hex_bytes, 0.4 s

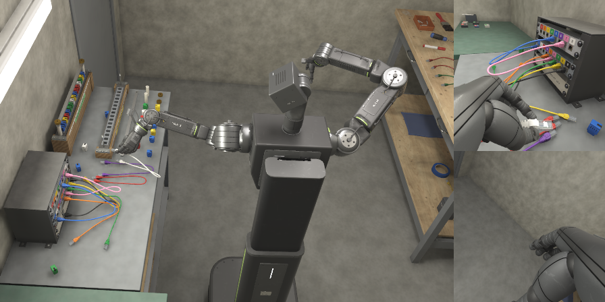R 466 1234 1715, 0 100 0, -2 0 100, 81, tips 13 -10 103, 18 89 104, 3 90 105, -11 90 102, -24 88 86. L -341 1456 1402, -70 72 3, 4 -1 100, 0, tips 7 -31 104, 13 -50 105, 6 -37 54, -8 -34 48, -18 -35 44. Base. Camera 1588, 6 71 70, 100 -8 0

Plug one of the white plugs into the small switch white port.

800800800800800800000800800800800800800800800800800800800800800800AD05867177C7762853FFF8018017F38008008008017F37ED8017F37F87FE7F47F8800800800
